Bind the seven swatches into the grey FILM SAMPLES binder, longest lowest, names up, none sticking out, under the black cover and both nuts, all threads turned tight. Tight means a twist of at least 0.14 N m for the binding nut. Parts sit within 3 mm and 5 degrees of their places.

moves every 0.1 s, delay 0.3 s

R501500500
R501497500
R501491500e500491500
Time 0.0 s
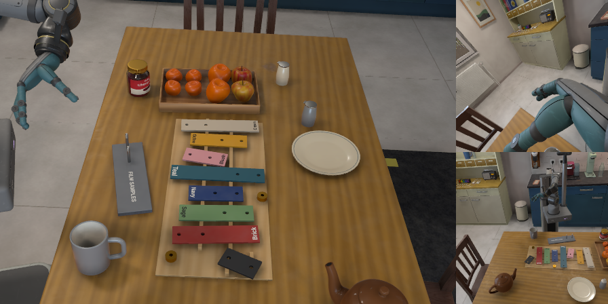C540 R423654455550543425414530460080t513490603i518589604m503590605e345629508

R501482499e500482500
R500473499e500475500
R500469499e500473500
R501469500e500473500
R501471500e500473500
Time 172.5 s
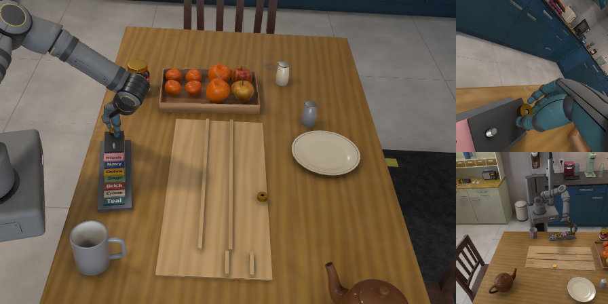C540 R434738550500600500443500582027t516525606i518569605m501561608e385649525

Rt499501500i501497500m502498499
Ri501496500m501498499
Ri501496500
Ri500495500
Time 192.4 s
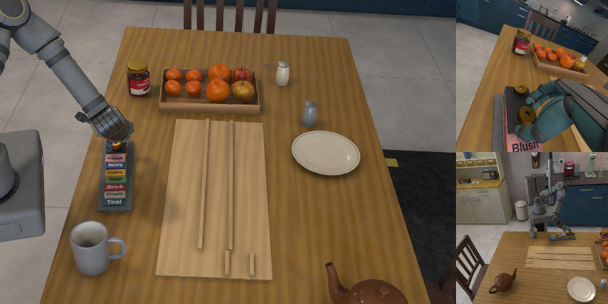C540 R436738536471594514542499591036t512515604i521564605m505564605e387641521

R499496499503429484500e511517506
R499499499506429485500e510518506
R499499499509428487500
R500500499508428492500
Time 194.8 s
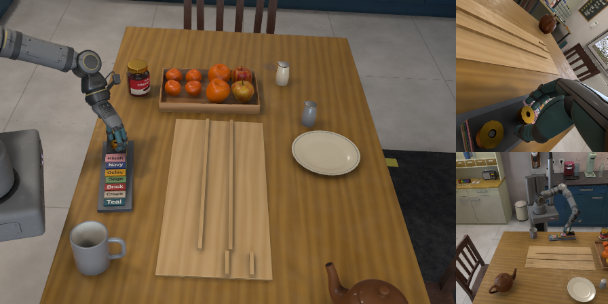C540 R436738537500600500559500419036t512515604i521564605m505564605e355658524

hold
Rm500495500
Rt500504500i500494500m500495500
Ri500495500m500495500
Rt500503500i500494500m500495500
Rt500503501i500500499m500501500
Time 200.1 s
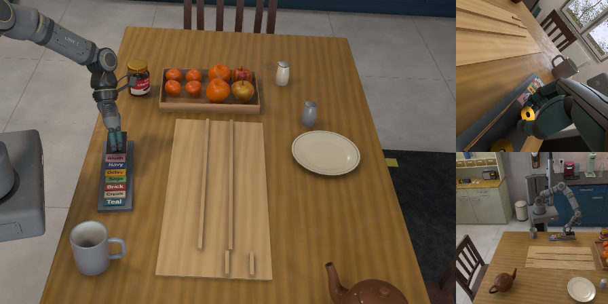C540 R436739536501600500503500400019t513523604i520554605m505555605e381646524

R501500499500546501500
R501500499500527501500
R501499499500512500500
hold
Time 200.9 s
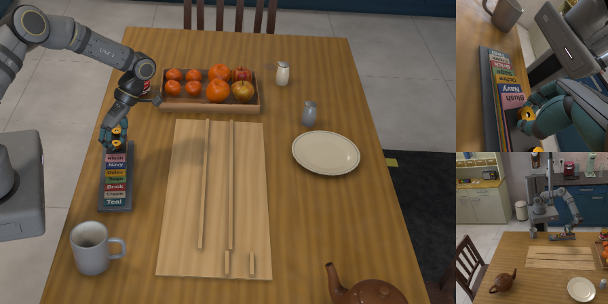C540 R436739536500600500430500428020t512522604i520555605m505556605e395651524

Rt500499500i500501500m500501500
Rt500499500i500501500m500501500
Rt500498500i500502500m500501500
Rt501498500i500502500m500502500
Rt501494500i500507500m500506500
Rm500508500
Rt500496500m500505500
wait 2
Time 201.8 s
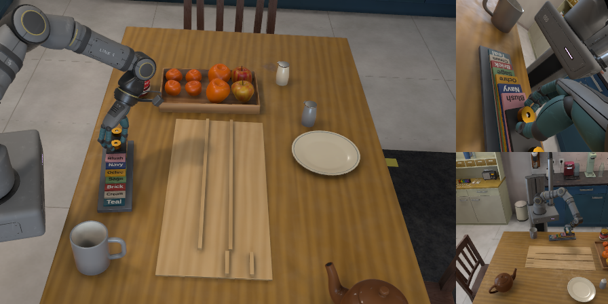C540 R436739536500600500430500428032t513517604i520561606m505562606e395651523

hold
R500499500500497500500
R500496500500483500500
R501492500500465500500
R501490499500447500500
R500489499500436500500
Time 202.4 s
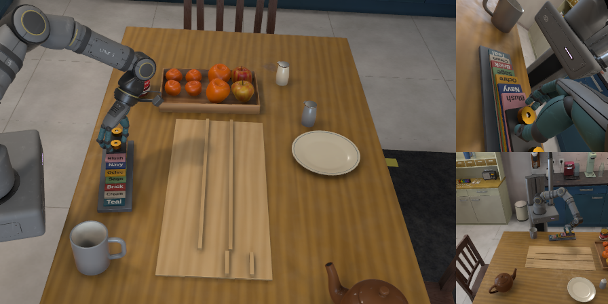C540 R436739536500600500432500427036t513515604i520563606m505564606e394650524

R500492500500431500500
R499495500499429500500
R499498500499428500500
R499499499499427500500
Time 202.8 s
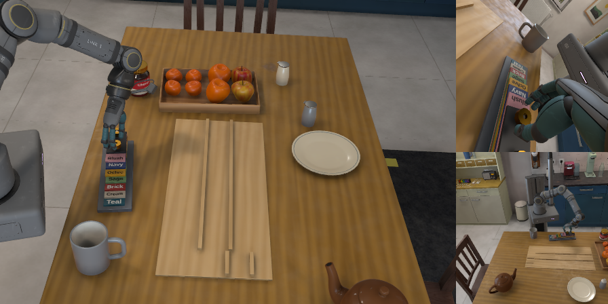C540 R436736536500600501484501401036t513515604i520563606m505564606e383645523

R500499499500427500500
R500500499500428500500
R499500499500428500500
R499500500500428500500
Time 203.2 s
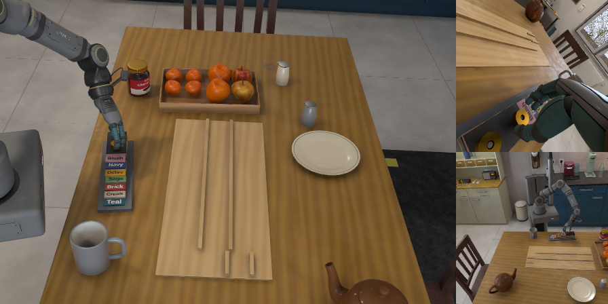C540 R436735536500600500562500421036t513515604i520563606m505564606e371635517

R499500500500428500500
R498500499500428500500
R498500499500428501500
R499500499501428501500
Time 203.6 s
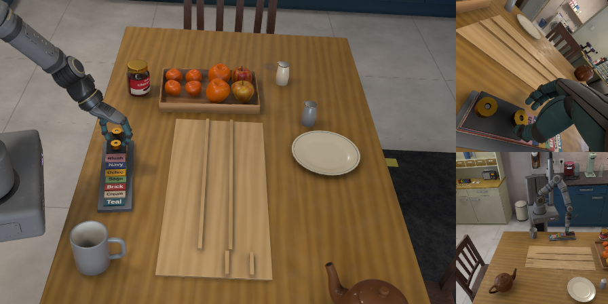C540 R436735536500600499600500493036t513515604i520563606m505564606e365628510

R500499499501429501500e531513518
R501499499501429501500
R501499499501428501500e546521520
R502499498501428501500
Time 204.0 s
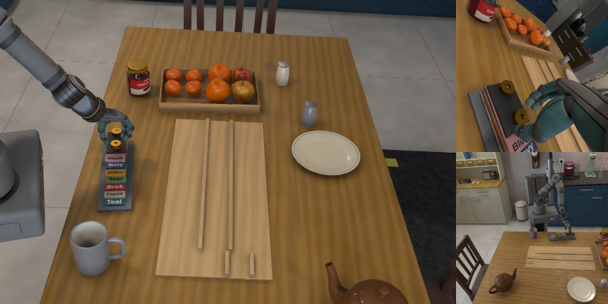C540 R436735536500600499573501569036t513515604i520563606m505564606e368631513

R502500498501428501500e545528515
R502500498500428501500
R502500498500428501500e535531511
R503500499500428501500
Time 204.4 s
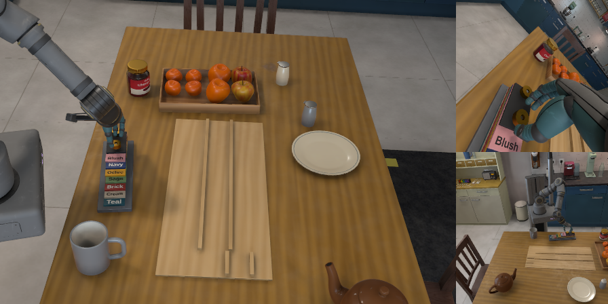C540 R436735536501600499498501600036t513515604i520563606m505564606e382637519

R502500499500429501500
R502500499500429501500e514528508
R501500499500429501500
R501499499500428501500
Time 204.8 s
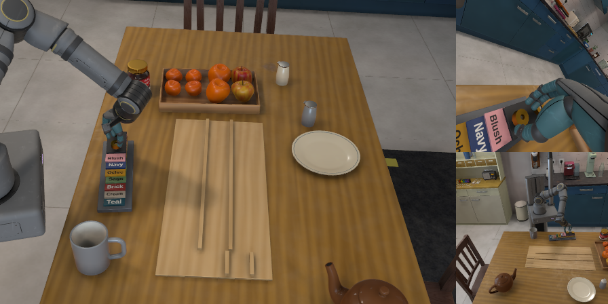C540 R436735536501600500425501566036t513515604i520563606m505564606e392647523

R501499500500428500500
R501499500500428500500
R501500500500429500500
R500500500500429500500e465507508
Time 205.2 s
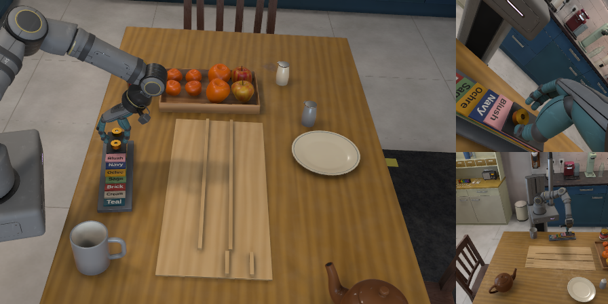C540 R436735536500600500401500489036t513515604i520563606m505564606e393654525

R500500500500428500500
R500501500500428500500
R499504500499428500500e442499499
R499506499499429500500e436506496
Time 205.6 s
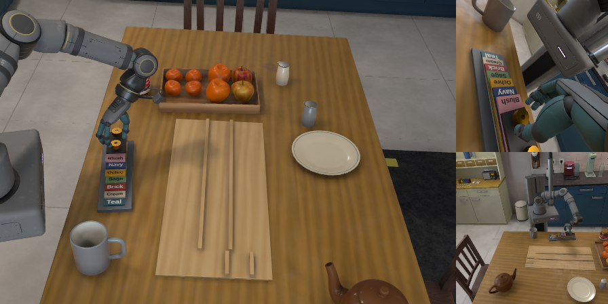C540 R436735536500600500440500420036t513515604i520563606m505564606e383657527

R500508499500434499500e438506492
R500507499500442499500e445507489
R501505499500461499500e463506491
R501502499500479500500
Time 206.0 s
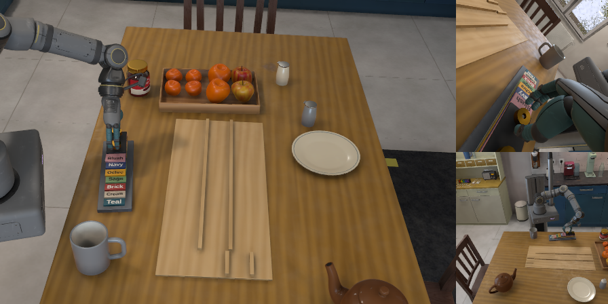C540 R436737536499600500518500402036t513515604i520563606m505564606e364657526

hold
R501500499500498500500
hold
hold
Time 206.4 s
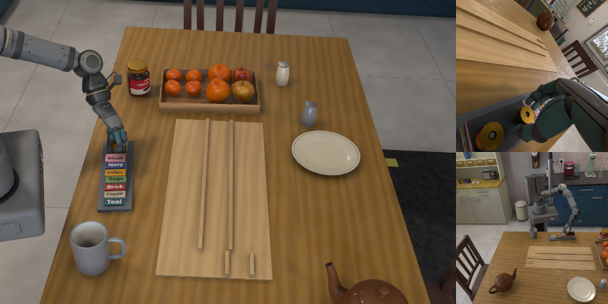C540 R436738536500600500558500419036t513515604i520563606m505564606e355658524

Rt500505500i500494500m500494500
hold
Rt500505500i500494500m500494500
Rt500504500i500494500m500494500
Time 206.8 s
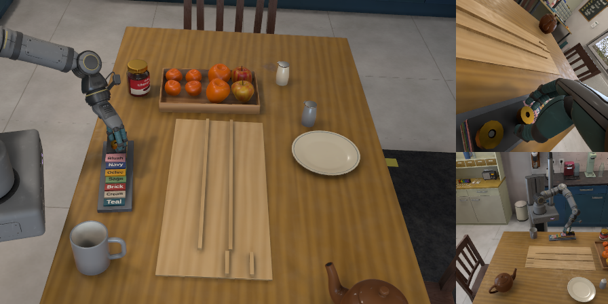C540 R436738536500600500559500419036t513515604i520563606m505564606e355658524

Rt500503500i500494500m500494500
Rt500503500i500498499m500494499
Ri499497499m500498499
R500500500t500510497i499494498m500496497
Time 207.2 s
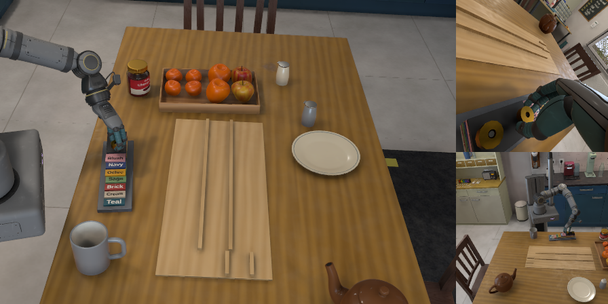C540 R436738536500600500559500419023t513521604i520556606m505556606e355658524

Rt501516495i498491497m500493496
Rt501512497i499492498m500494498
Rt501512497m500493498
Ri499492498
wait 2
R500499500500509500500
R501499500500525500500
R501500500500542500500
R502500499500556500500
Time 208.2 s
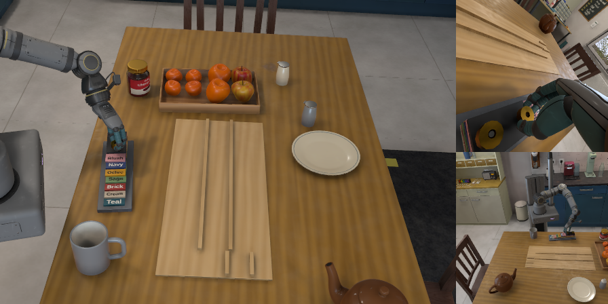C540 R436738536500600500557500418019t513522604i521554605m505555605e355659524

R501500499500563500500t502514496i498491497m500492497
R501499499500567500500t503516495i498490497m500491496
R501499499500568500500t503518495m500490496e552507503
R502499499501569501500
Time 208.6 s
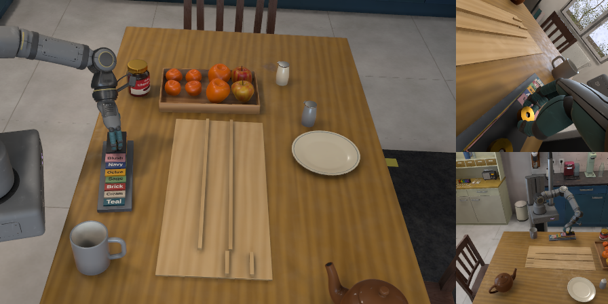C540 R436739536501600500505500400019t512522604i521554605m505555605e368663528

R502499499501569501500
R502499498501569501500e540489493
R501499498500569500500
R501499498500569500500
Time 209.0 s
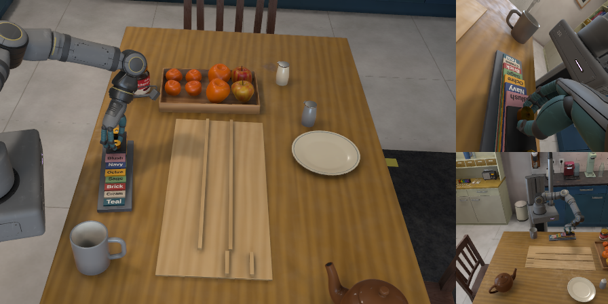C540 R436739536501600500433500425019t513522604i521554605m506555605e384664529

R501499498500569500500
R501499499500569501500
R501500498501569501500
R500500499501569500500
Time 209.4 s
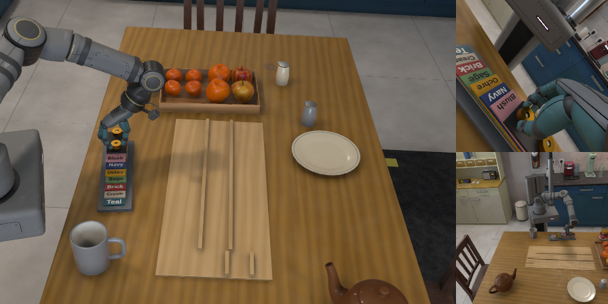C540 R436739536501600500400501494019t513522604i521554605m506554605e392659527

R500500498500569500500e484474495
R500499498500569500500
R500499498500569500500e471474494
R500499498500569500500
